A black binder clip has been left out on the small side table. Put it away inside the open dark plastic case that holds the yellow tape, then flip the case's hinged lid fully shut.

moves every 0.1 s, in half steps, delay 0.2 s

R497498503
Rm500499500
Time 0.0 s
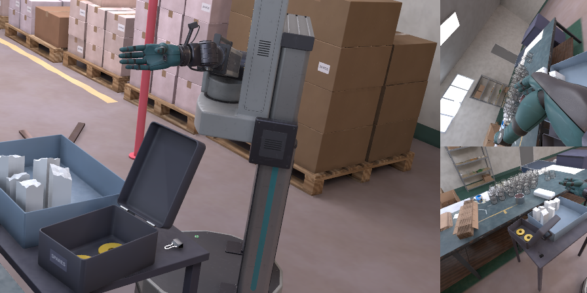C520 R461604700458487410411524538093t515490622i521603619m504605623r487605619l472601598e512614758

Ri498500500m500485501r500493502l500498501
Ri496500500m500461494r500464501l501481507
Ri495500500m501442477r501442485l504457503
Rm502449466r503439464l509440482
Rm502471471r504462462l509452467
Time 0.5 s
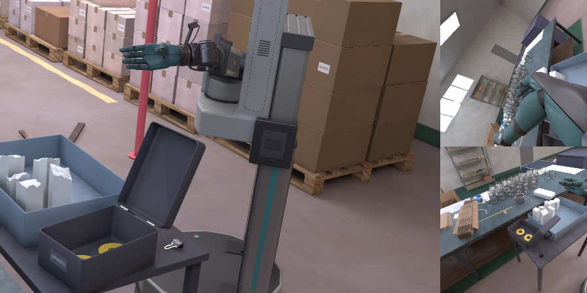C520 R461604700458487410411524538080t515490622i518603619m504566617r487570620l473581605e512614758

Rr503484472
Rm501497493l503493484
hold
R503504499504498501500t500504500i499497501r500499497l501499498
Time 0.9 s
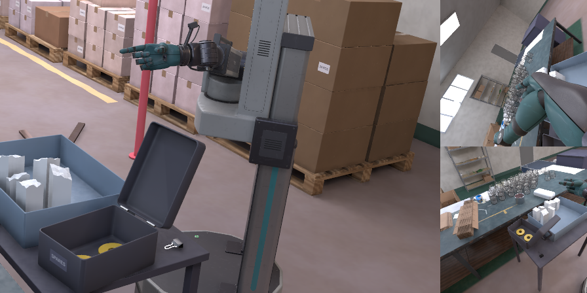C520 R461604700458487410411524538065t515490622i516603619m506537588r491532581l481533573e512614758

R511510493511496506500t500508500i499494502r500500498
R521516486522494511500t500510500i499491503
R530522480532490517500t500511500i500490503
R538528475537486521500t500511500i500490502
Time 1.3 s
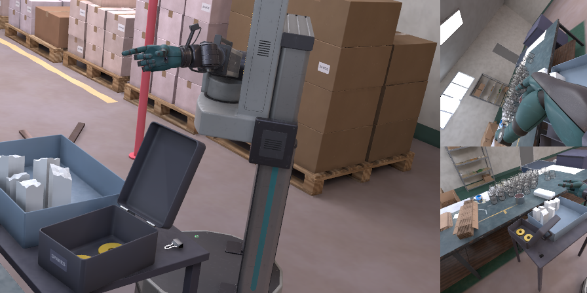C520 R464607698461493408409516538055t515497622i515597620m507536587r492531578l481532571e513615757

R544534470541484522500t500511500i500490502
R546536469542484526500i500492501m500499499r500499498l501500499
R551536468541482528500t500496500i500501500m499500500r500500499l501500500
R553538467539480530500t500497500i499500500
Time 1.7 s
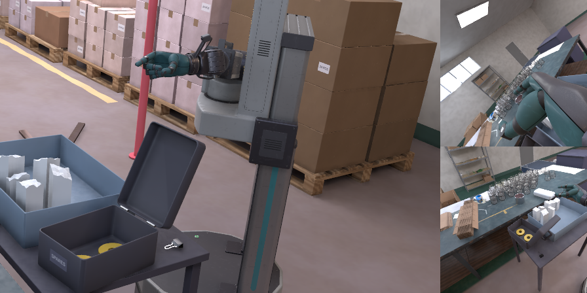C520 R474615691470515406405489528036t515510622i515585623m507536586r492531578l482532571e518619756

R555536468536478533500t500499500i500499500m500500501
R557536468532478536500t500503500
R559536467530476537500t500505500i500495501
R563536468525474540500t501518498i501483500m500499497r500499497l501500497
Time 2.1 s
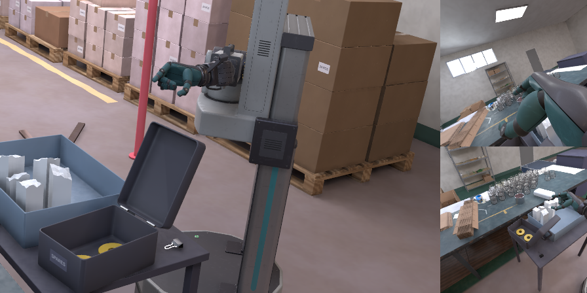C520 R487624683478534409409460507037t515508622i515584623m506536587r492532578l482532571e524625754

R565534469520472540500t500502500i500501500m500501500r499500500l501500500
R564532471516470541500m500501500r500500501l500500501
R564530473512468540500r500500501
R563530475511464535500
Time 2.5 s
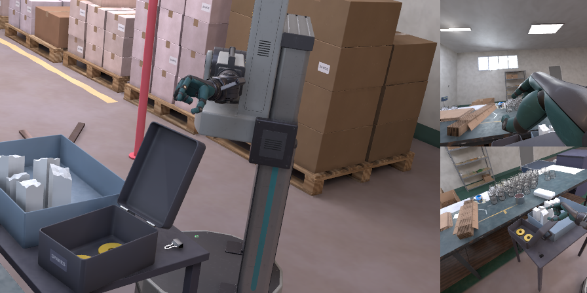C520 R502632676483543411427434481029t515515622i515581623m506537586r491531578l482532570e528633753

R560532478513462532500
R554532482514460528500
R549532487517460525500
R547532490518460523500
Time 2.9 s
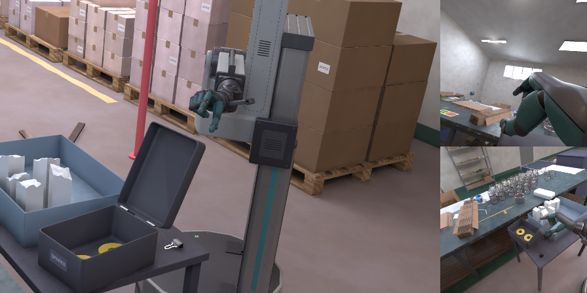C520 R517640671495549413455421458034t515512622i515584623m506537587r492531578l481532571e528639753

R544534494518460523500
R541540497518458523500
R540542501518456523500
R534542505517456525500
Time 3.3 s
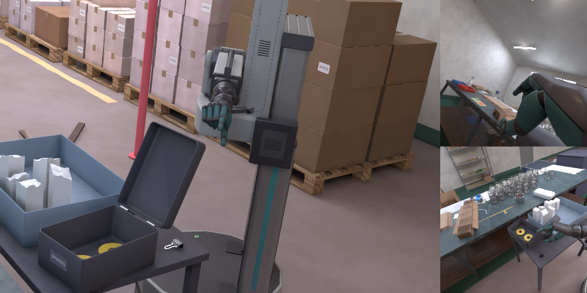C520 R528649669510561422486423438034t515512622i515584623m506537587r492531578l481532571e524640751

R527544507517460525500
R521546507518466527500
R514550509520470530500
R505552510519476532500
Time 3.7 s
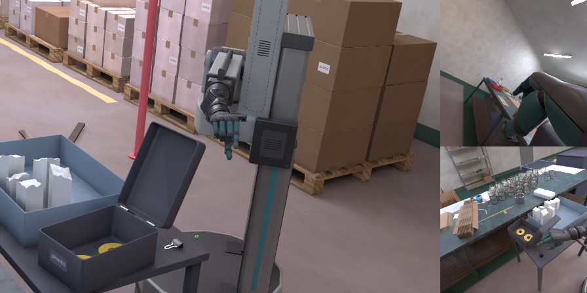C520 R535660670517574434521432429034t515512622i515584623m506537587r492531578l481532571e519641747

R499558510520480536500
R490566511520482540500
R480572510520486542500
R467584510520490542500
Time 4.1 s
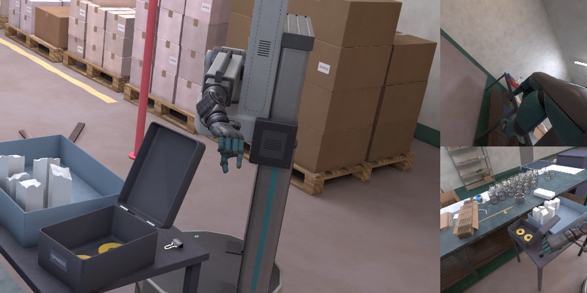C520 R535674673505585448549452427034t515511622i515584623m506537587r492531578l481532571e518643743

R456596511522492543500
R448602510522496543500
R446602510520498536500
R451594507516502528500
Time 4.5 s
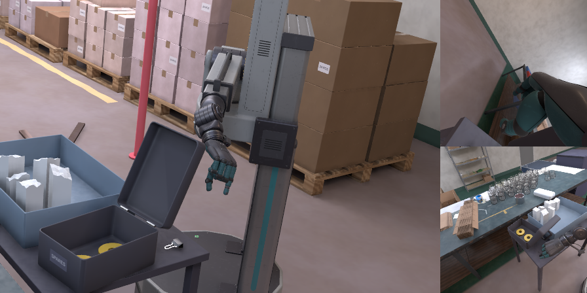C520 R525695675479589461564483425034t515511622i515584623m506537587r492531578l481532571e517651739

R457580503510504520500
R468558500504506514500
R479538499
R487520500499502504500
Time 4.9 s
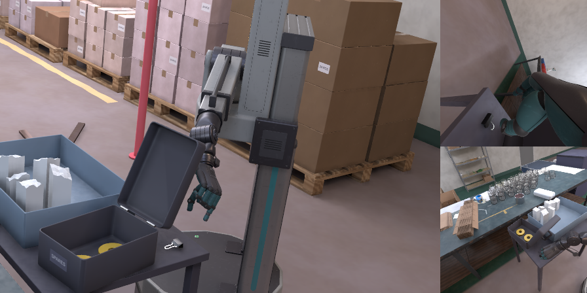C520 R515713676463587468564499423034t515512622i515584623m506537587r492531578l481532571e516663736

R494506500
hold
R499498502
hold
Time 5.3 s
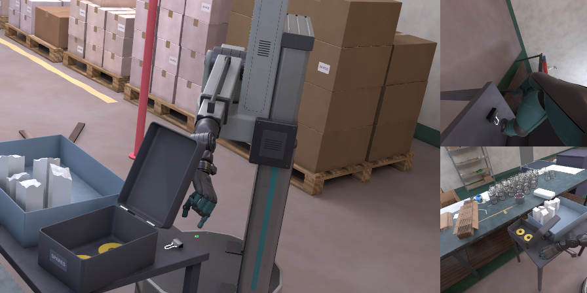C520 R514716675461587468563500423034t515512622i515584623m506537587r492531578l481532571e516665735

hold
hold
R497496503
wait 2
R497500501
R492514499499502502500
R483530494499504504500t500502500i500499500
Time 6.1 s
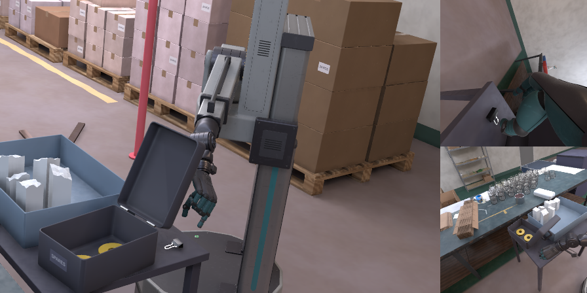C520 R514716675461587468563500423034t515512622i515584623m506537587r492531578l481532571e515665736

R476544490496506505500t500505500i500496500
R470552488494506504500i500496500
R474552489497504503500t500501500i500498500
R478544491t500506499i500493500m500499498r500500498l501500499
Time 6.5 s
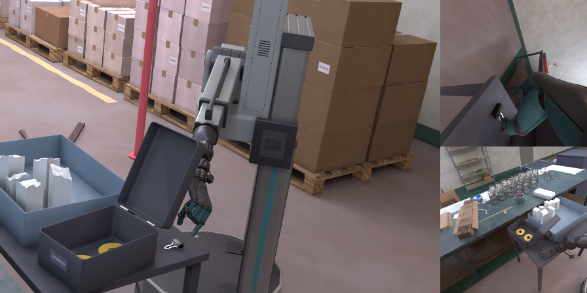C520 R509726673458585468560500420029t515515622i515581623m506537587r492531578l481532571e514674734

R484532492499502502500t500499500i500498500m500499500r499500500l501501500
R489522496i500498500
R494510498t500499500i500502500m500500501
hold
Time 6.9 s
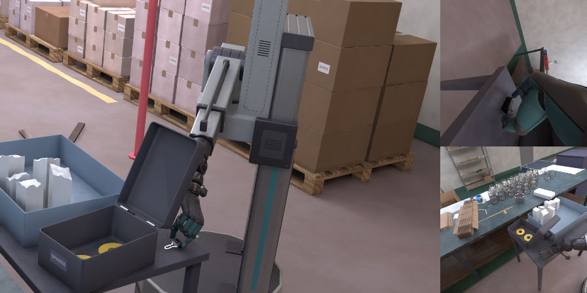C520 R505734671456584468559501419025t515516622i515577623m506536586r491531578l482532570e512681732

R499498502t500501500r501500499
Rt500502500i500496500
Rt500505500
Rt500504500i500495500
Rt500504500i500494500
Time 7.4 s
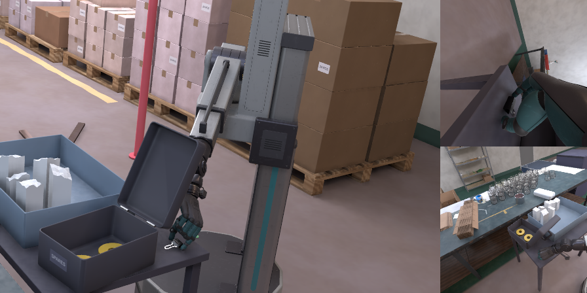C520 R505734671456584468559501419024t515517622i516576623m506536587r492532578l482533570e512681731

Rt500503500i499495500
Rt500504500i500494500
Rt500504500i500493499
Rt500504500i501493499
